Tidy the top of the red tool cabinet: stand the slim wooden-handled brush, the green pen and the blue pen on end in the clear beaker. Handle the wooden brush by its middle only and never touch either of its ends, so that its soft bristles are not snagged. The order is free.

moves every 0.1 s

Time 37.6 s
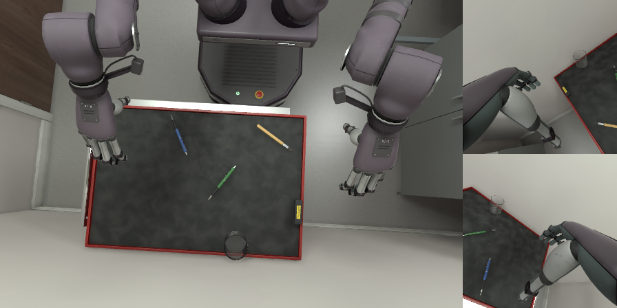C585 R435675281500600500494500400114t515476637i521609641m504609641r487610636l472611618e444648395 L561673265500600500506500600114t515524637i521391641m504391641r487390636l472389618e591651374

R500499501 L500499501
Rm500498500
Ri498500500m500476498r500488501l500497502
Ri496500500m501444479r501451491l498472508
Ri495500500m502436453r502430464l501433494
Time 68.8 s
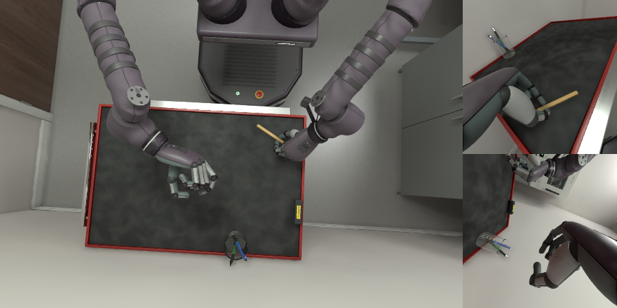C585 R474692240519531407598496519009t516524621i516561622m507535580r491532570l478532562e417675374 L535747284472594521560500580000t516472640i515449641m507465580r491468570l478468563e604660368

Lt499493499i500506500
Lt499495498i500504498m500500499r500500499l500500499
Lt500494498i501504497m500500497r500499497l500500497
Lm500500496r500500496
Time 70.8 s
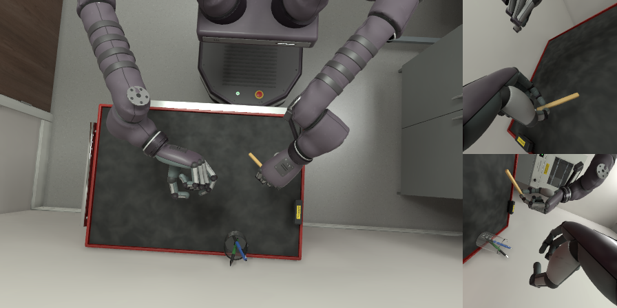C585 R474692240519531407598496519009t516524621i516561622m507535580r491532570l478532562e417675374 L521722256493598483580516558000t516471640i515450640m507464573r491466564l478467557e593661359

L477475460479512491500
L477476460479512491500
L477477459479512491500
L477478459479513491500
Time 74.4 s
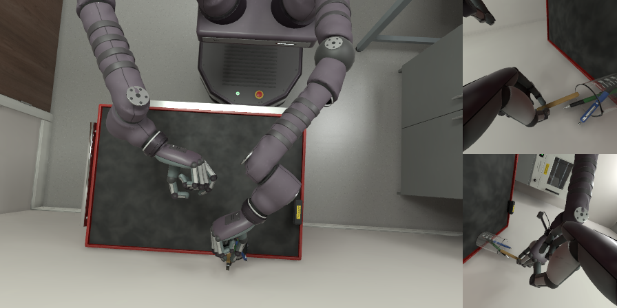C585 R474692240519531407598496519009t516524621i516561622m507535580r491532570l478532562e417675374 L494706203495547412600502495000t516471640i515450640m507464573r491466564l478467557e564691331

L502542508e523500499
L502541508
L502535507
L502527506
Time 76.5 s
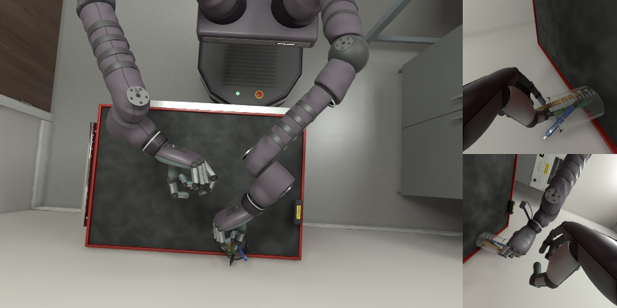C585 R474692240519531407598496519009t516524621i516561622m507535580r491532570l478532562e417675374 L495724205495547412600502496002t516473640i515448640m507464573r491466564l478467557e571690331

Lt500504500m500500503r500501503l500501503
Lr500501505l500501504
Lt500499500m500500503r500501504l500501504
Lm500500503r500501503
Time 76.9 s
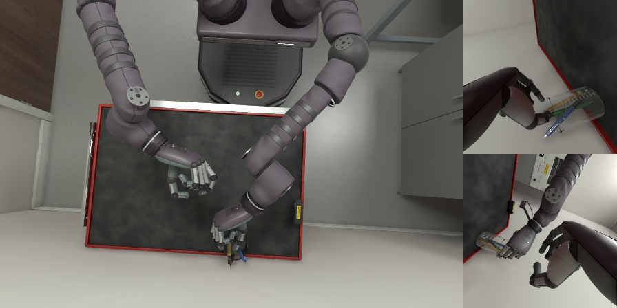C585 R474692240519531407598496519009t516524621i516561622m507535580r491532570l478532562e417675374 L494724205495547412600502496010t516477640i515440641m507465576r491467569l478468561e571690331

hold
L501498502t500505500i500495500m500500502l500500501
L501495504m500500502
L502491509
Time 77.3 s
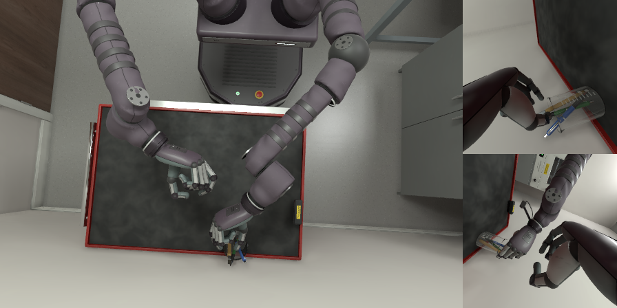C585 R474692240519531407598496519009t516524621i516561622m507535580r491532570l478532562e417675374 L494723206495547412600502496016t516481640i515435641m507465579r491468570l478469563e571690331

L502483517
L503476525
L503468533
L503463538
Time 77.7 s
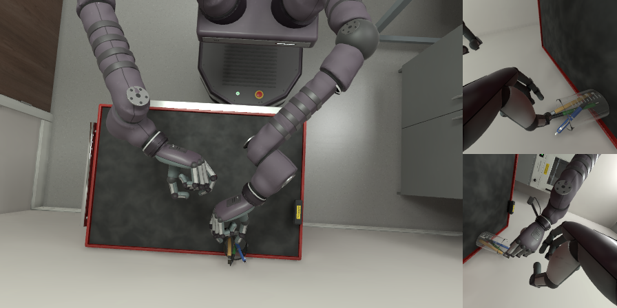C585 R474692240519531407598496519009t516524621i516561622m507535580r491532570l478532562e417675374 L495716213495547412600502495017t516482640i515435641m507465580r491468570l478469563e573681337

L503461542
L504461543
L504464542
L503468538
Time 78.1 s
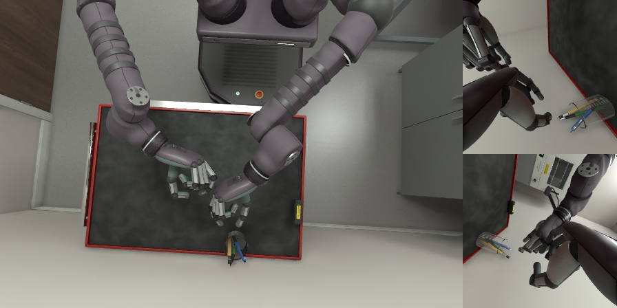C585 R474692240519531407598496519009t516524621i516561622m507535580r491532570l478532562e417675374 L496704226495547412600502495017t516482640i515435641m507465580r491468570l478469563e575667348

L503476530
L502483522
Ri500501501
L500495508
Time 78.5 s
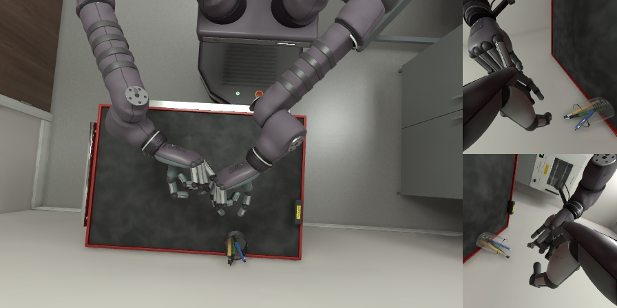C585 R474692240520531407598496519009t516524621i516561623m507535580r491532570l478532562e417675374 L497699232495547412600503495017t516482640i515435641m507465580r491468570l478469563e577661355

Lm499501500
Li500499500
hold
Lt499500500
R501499502
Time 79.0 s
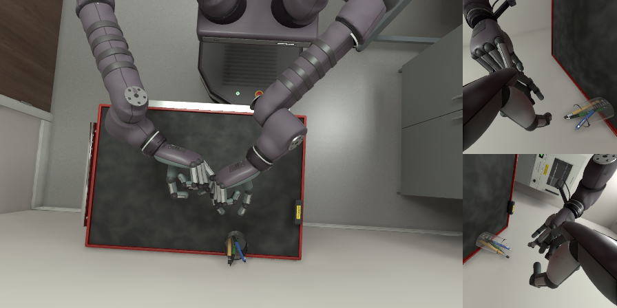C585 R474692240520531407598495520009t516524621i516561623m507535580r491532570l478532562e416675374 L497699233495547412600503495017t515482640i515435641m506466580r491468570l478469563e577660355

R491499505 Li499500500
R478499510 Lm501499500
R461499516
R448499521
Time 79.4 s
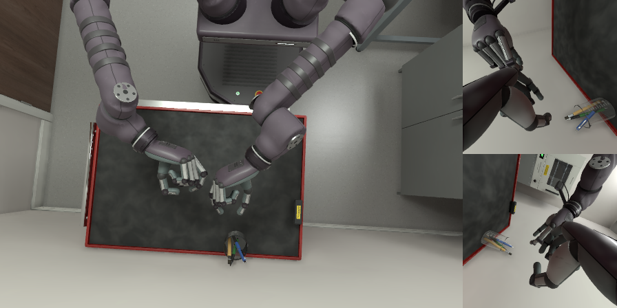C585 R466692243519531407598496519009t516524621i516561623m507535580r491532570l478532562e414675377 L496699233495547412600502495017t515482640i514434641m507465580r491468570l478469563e577660356

R446499522
R452499520
R468499514
R483499508
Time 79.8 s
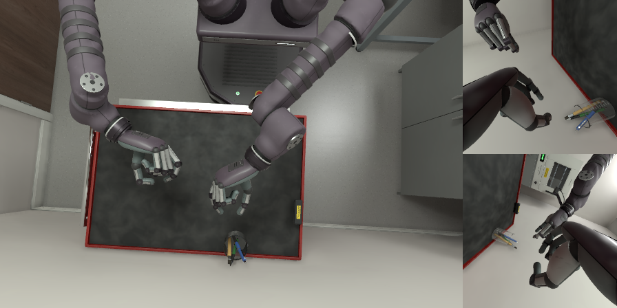C585 R452692249519531407598496519009t516524621i516561623m507535580r491532570l478532562e409677384 L496699233495547412600502496018t515482640i514434641m507465580r491468570l478469563e577660356

hold
hold
hold
hold
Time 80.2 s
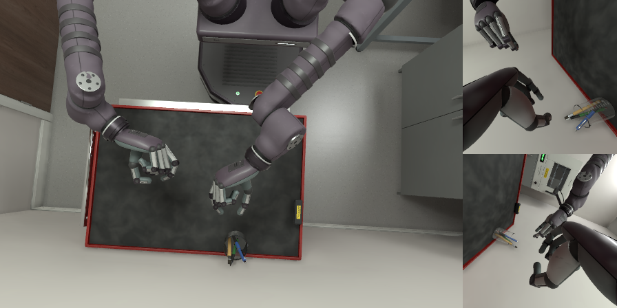C585 R451692249519531407598496519009t516524621i516561623m507535580r491532570l478532562e408677385 L496699233495547412600502496018t515482640i514434641m507465580r491468570l478469563e577660356

hold
hold
L501499501
hold
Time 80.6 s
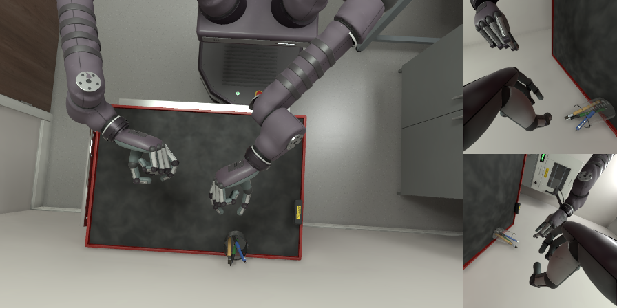C585 R451692249519531407598496519009t516524621i516561623m507535580r491532570l478532562e408677385 L496699233495547412600502496018t515482640i514434641m507465580r491468570l478469563e577660356

done
